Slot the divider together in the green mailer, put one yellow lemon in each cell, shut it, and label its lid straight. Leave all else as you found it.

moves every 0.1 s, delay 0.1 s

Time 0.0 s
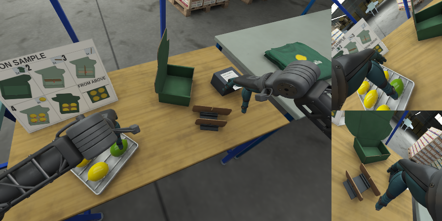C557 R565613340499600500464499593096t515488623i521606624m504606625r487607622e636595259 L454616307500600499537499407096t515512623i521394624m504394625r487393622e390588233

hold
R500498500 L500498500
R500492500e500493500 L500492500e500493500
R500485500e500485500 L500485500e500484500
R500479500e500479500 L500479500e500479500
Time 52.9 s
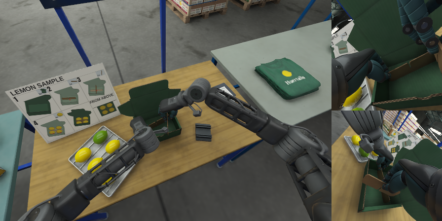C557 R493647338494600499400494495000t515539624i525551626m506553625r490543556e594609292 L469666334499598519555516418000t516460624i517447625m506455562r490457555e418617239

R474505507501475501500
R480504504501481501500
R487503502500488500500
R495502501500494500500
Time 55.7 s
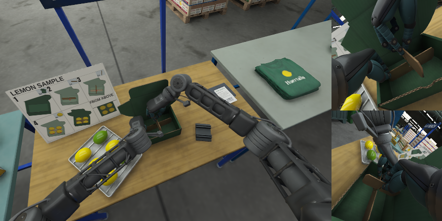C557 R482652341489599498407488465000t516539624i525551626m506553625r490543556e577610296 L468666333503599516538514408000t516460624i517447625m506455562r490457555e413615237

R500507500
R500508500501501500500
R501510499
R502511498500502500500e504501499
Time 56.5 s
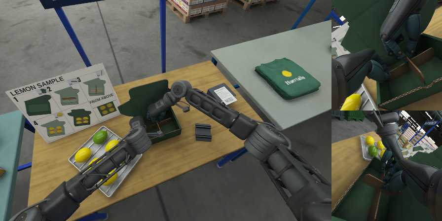C557 R482660341488599498406488468000t516539624i525551626m506553625r490543556e578612295 L468666333503599516538514408000t516460624i517447625m506455562r490457555e413615237

hold
hold
Rt503514495i497492497m499494497
Rt501505499i499497499m500498499
Rt500499500i500501500m500501500
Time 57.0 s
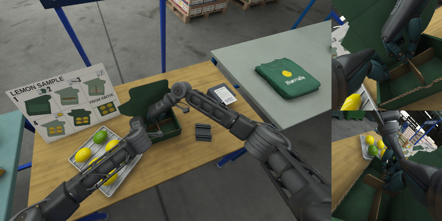C557 R482660341488599499406488469000t516539624i525551626m506553625r490543556e578613295 L468666333503599516538514408000t516460624i517447625m506455562r490457555e413615237

Rt500497500i501505501m500503500
Rt500495500i501506501m500505500
Rt500493500i499510499m500508500r500498504
Rt500496500i499507499m500506500r500497506
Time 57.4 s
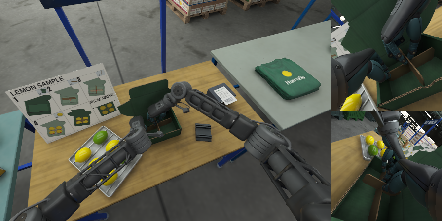C557 R482660341488599499406488469005t515535624i525555627m506556625r490543556e578613295 L468666333503599516538514408000t516460624i517447625m506455562r490457555e413615237

Rt500497500i499504499m500503500r500498508
hold
R501494500500497499500r500500504
R502488500500494497500
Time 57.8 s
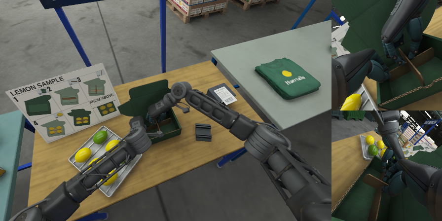C557 R482660341488599498406488469015t515531624i524561626m506561626r490540564e578613295 L468666333503599516538514408000t516460624i517447625m506455562r490457555e413615237

R502486501500493496500t500502500
R502488500499494497500
R502492500499496498500
hold
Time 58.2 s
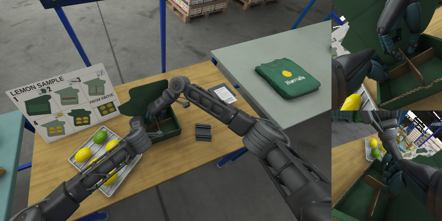C557 R484655341493600497409493460014t515533624i524561626m506561626r490540566e576609297 L468666333503599516538514408000t516460624i517447625m506455562r490457555e413615237

R500500500500500500500
hold
Rt499504500i499494500m500495500
hold
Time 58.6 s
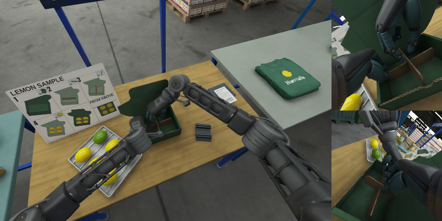C557 R484654341494600497409493459014t516533624i524561626m506561626r490540566e576609297 L468666333503599516538514408000t516460624i517447625m506455562r490457555e413615237

Rt500505500i500494500m500494500
Rt500504500i500494500m500494500
Rt500504500i500494500m500494500
Rt500504500
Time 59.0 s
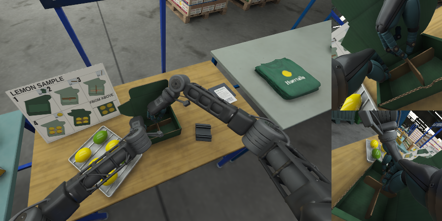C557 R484654341494600497409493459002t515538624i524554626m506554626r490540566e576609297 L468666333503599516538514408000t516460624i517447625m506455562r490457555e413615237

Rt500501499m500498499
Rt501508498i499496498m500496498r500500499
Rt501513495i498494497m499494496r500500497
Rt501513495i498494497m499494497
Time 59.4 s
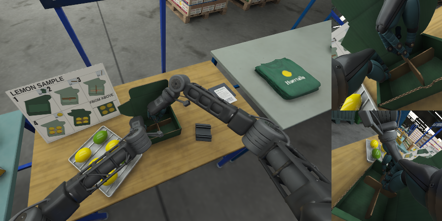C557 R484654341494600497409493459000t515541624i524550625m507550625r490540565e576609297 L468666333503599516538514408000t516460624i517447625m506455562r490457555e413615237

Rt500503499i500498499m500498499r500500497
R500504500r500500497
R500507501
R500509500r500501498
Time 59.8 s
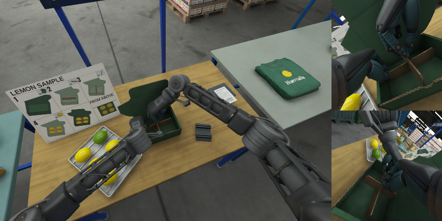C557 R484655341494600497409493459000t515542624i524550625m507550625r490540562e576609297 L468666333503599516538514408000t516460624i517447625m506455562r490457555e413615237

R500510500
R500511500r500501500
R500511501
R500510501
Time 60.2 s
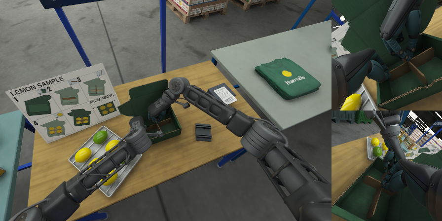C557 R484659341494600497409493459000t515541624i524550625m507550625r490541560e575610297 L468666333503599516538514408000t516460624i517447625m506455562r490457555e413615237

R499507500
R500500499t501506498i499497499m499497499
R500494499t501512496i498494498m499494497
R498492499498500505500t501513496r500501497
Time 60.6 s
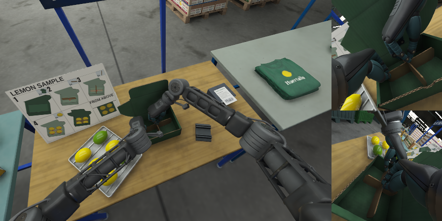C557 R484661341494600497409493459000t515542624i524550625m506550625r490541560e574611296 L468666333503599516538514408000t516460624i517447625m506455562r490457555e413615237

R496494499497500509500t500503499i499498499m500499499
R497502499497500507500t500501499i499499500 Lt503483494
R498506499m499499500r500500501
R499509499499500501500i499498499
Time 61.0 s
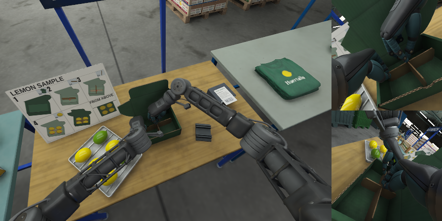C557 R482659341485599494410484460000t515542624i524550625m506550625r490542557e575612295 L469666333504599516538514408000t516460624i517447625m506455562r490457555e413615237

R500509500r500499502
R501509500m500499499
R502509500t501507497i499495498m500496497r500500501
R501509499t502513496i497490497m500492496r500501500
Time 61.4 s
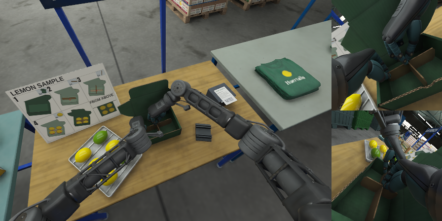C557 R482662341484598493410482460000t515544623i524551626m505551626r490541559e574613295 L468666333503599516538514408000t515459624i517447626m506455562r490457555e413615236

R501508498t501511496r500501498
R501502498t500506499i498493498m500494498
R500495498t500504499i499494498m500496498r499500500
R500485499t501505498r500499501
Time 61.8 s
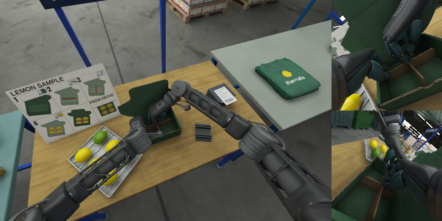C557 R482661341484598493410483460000t515544623i524550626m506550625r490542558e574613295 L468666333503599516538514408000t515459624i517447626m506455562r490457555e413615236

R500476500i499497498
R500478501t501508497i498496498m500496498e506491505
R500485500t501510496i498495497m500495497
R500492500t501512496r500501499
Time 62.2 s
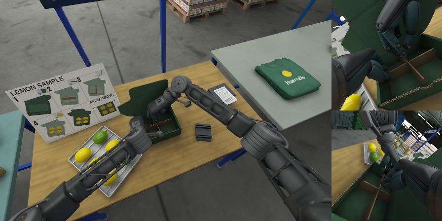C557 R482653340485599493410483460000t515543623i523548625m506549625r490541559e576610297 L469665333504599516538514408000t515459624i517447626m506455562r490457555e413615237

Rt502513496i498495498m499494497
Rt502513495r500501498
Rt501504498i499499499m499498499r500501498
Rt500501499i501501500m500501500r499500500
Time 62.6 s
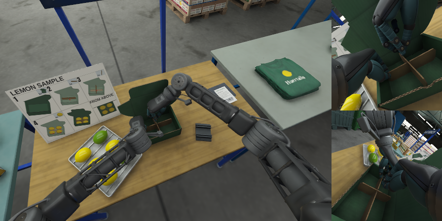C557 R482652340485599493410483460000t515543624i523548625m506549625r490543558e576610297 L468665333503599516538514408000t515459624i517447626m506455562r490457555e413615237

Rm500500499r500499502
Rr500499503 Lt503489496i502511496
Rm500499500 Lt501497499i501503499
Lt500502500i500499500
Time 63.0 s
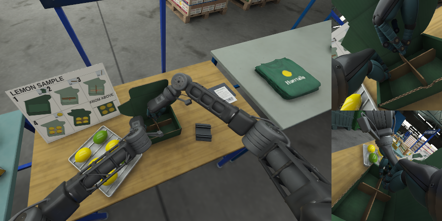C557 R482652340485599493410483460000t514542624i524548625m506550625r490542559e576610297 L468665333503599516538514408000t515460624i517447626m506455562r490457555e413615237

Lt500504500i499497500
Lt500506500i499494500m500500501r500500501
Ri501502500 Lt500520500i498480499m500501505r500501505
Rt500502499 Lt500528500i499471499m500501504
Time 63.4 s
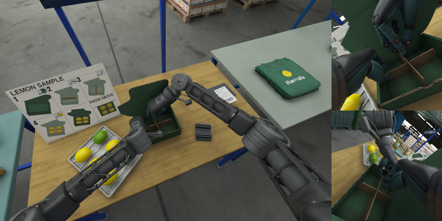C557 R482652340485599493410483460000t514541624i524548625m506550625r490542560e576610297 L468665333503599516538514408001t515465624i516442626m506455563r490457556e413615237

Rr500499501 Lt500528500i499471500m500501507r500501505
Lm500500506r500501505
Li500493500m500500506r500501505
Lm500500504r500501504
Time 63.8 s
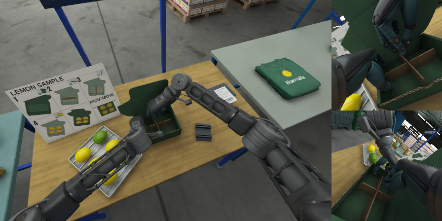C557 R482652340485599493410483460000t514541623i524548625m506550625r490541561e576610297 L468665333503599516538514408045t515494625i515411626m506457570r490459562e413615237

hold
R502499500 L500498500
R508497501500501502500 L500491500e497494503
R516494503499503503500 L500482499
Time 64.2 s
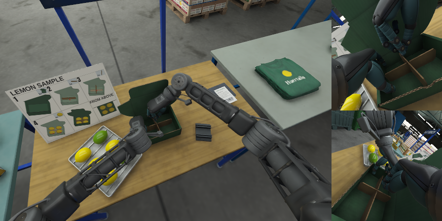C557 R483651340484598493410483460000t514541623i524548625m506550625r490541561e578610296 L468665333503599516538514408048t515497624i515410626m506457574r490460566e412614237

R528490506499504505500 L500471497
R537485507498505506500 L495467494499499501500
R544484508498507507500 L477475488498496503500
R546483509497507508500 L459486482497494505500e474490486
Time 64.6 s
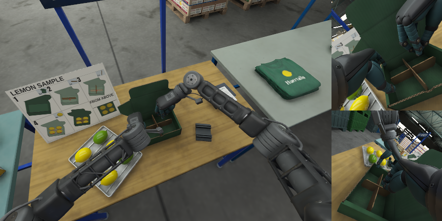C557 R495646343476597492409475466000t514541623i524548625m506550625r490541561e591610292 L467653331502599516539514409048t515497624i515410626m506457574r490460566e407611236

R547482508497507508500 L449496478496493506500e470490481
R545482508498507507500 L446501478496492507500e472492479
R542484508498506507500 L447505477496492507500e474494477
R536487507498505506500 L448507476496492506500e476494475
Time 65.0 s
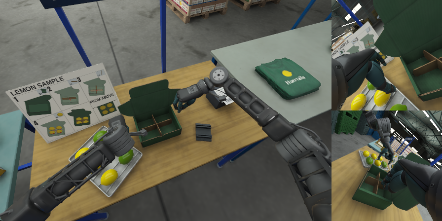C557 R515639347464593492410464477000t514541623i524548625m506550625r490541561e606608286 L444651322492599511547513413048t515497624i515410626m506457574r490460566e395607227

R525491505498504504500 L447508476495492506500e478494475
R515494503499502503500i501503500 L447508476495492507500e480493475
R507497502 L447508476496492507500e481492475
L450508477496493506500
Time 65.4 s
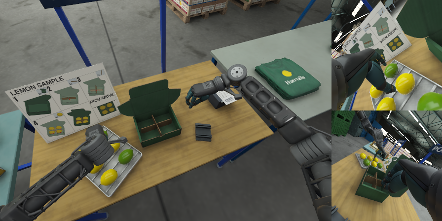C557 R525635349458591492411458482000t514541623i524548625m506550625r490541561e610607284 L421655311481598503556513418048t515497624i515410626m506457574r490460566e386604216

L456507479496494506500
L464505483497495505500
L475504489498496503500
Rt499502499 L485502494499497502500
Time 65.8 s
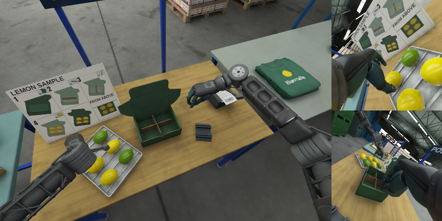C557 R525635349458591492411458482000t514541623i524548625m506550625r490541561e610607284 L404657303475597497561513422048t515497624i515410626m506457574r490460566e382602209

L494501498
hold
hold
L500506500
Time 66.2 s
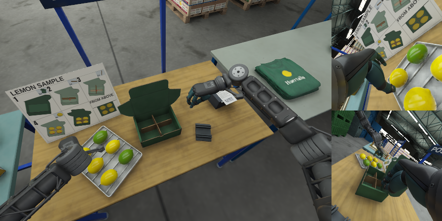C557 R525635349458591492411458482000t514541623i524548625m506550625r490541561e610607284 L400658301473596495563514424048t515497624i515410626m506457574r490460566e381602208

L500513501500501500500
L500520501e502504501
L501522500e503505502
L500520500e504506501
